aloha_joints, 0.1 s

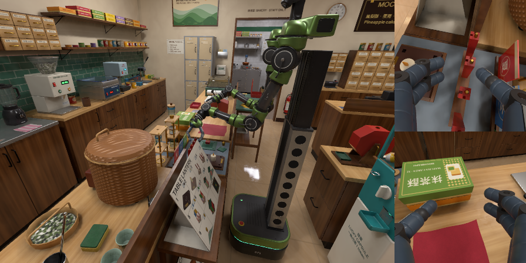R joints 24 -8 118 48 -72 52, 571 -338 1138, 82 -24 -53, -20 -97 14, 65, tips 0 -42 145, 12 41 146, -12 41 146. L joints -24 11 86 126 79 15, 547 204 1046, -11 70 -71, 99 13 -2, 44, tips 0 31 146, 12 -30 147, -12 -30 147. Torso joints 818. Base. Camera 298 1261 1611, 20 -88 -42, -97 -22 1
[-0.410, 0.200, 1.497, 2.205, 1.379, 0.270, 0.35, 0.000, 0.031, 0.146, 0.012, -0.030, 0.147, -0.012, -0.030, 0.147, 0.420, -0.137, 2.062, 0.838, -1.261, 0.909, 0.52, 0.000, -0.042, 0.145, 0.012, 0.041, 0.146, -0.012, 0.041, 0.146, 0.818, 0.000, 0.000, 0.000]

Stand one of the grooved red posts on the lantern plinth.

[-0.427, 0.231, 1.404, 2.155, 1.324, 0.222, 0.34, 0.000, 0.031, 0.146, 0.012, -0.030, 0.147, -0.012, -0.030, 0.147, 0.420, -0.136, 2.061, 0.838, -1.261, 0.909, 0.52, 0.000, -0.042, 0.145, 0.012, 0.041, 0.146, -0.012, 0.041, 0.146, 0.818, 0.000, 0.000, 0.000]
